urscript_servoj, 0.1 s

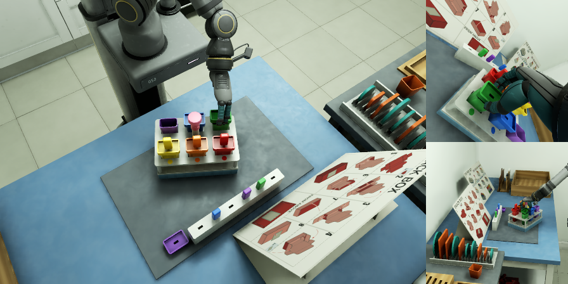R joints -37 5 -20 129 -69 37 102, 463 23 145, 9 -15 -98, 85 -50 16, 33, tips 12 17 104, 18 62 105, 3 62 105. Torso joints 545. Base. Camera 817 -258 785, -40 29 -87, 56 83 2
servoj([-0.6481, 0.0847, -0.3449, 2.2533, -1.2094, 0.6390, 1.7737])
rq_move(150)
set_thumb([0.012, 0.017, 0.104])
set_index([0.018, 0.062, 0.105])
set_middle([0.003, 0.062, 0.105])
set_torso([0.545])
set_base([0.000, 0.000, 0.0000])

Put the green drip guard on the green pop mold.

servoj([-0.6480, 0.0964, -0.3419, 2.2507, -1.1975, 0.6312, 1.7735])
rq_move(198)
set_thumb([0.014, 0.031, 0.102])
set_index([0.017, 0.052, 0.104])
set_middle([0.004, 0.057, 0.104])
set_base([0.000, 0.000, -0.0002])
